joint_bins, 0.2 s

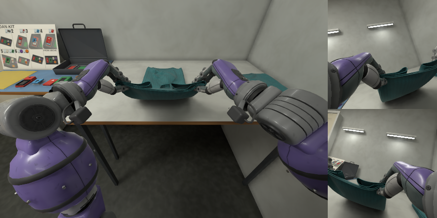R joints 65 45 -24 138 19 -57 59, 548 -100 197, 62 47 -62, 71 0 71, 1, tips 15 32 125, 21 48 125, 5 49 127, -12 45 120. L joints 58 -7 10 138 27 -81 1, 547 114 197, 63 -47 -62, -70 0 -71, 0, tips 15 -36 124, 22 -50 126, 3 -51 126, -12 -45 120. Torso joints 292. Base. Head 0 40. Camera 206 0 383, 77 0 -64, 0 -100 0

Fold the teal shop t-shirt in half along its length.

154 127 126 123 154 103 129 0 128 128 128 128 128 128 128 128 128 128 128 128 151 143 120 123 125 103 157 0 128 128 128 128 128 128 128 128 128 128 128 128 128 128 128 128 128 128
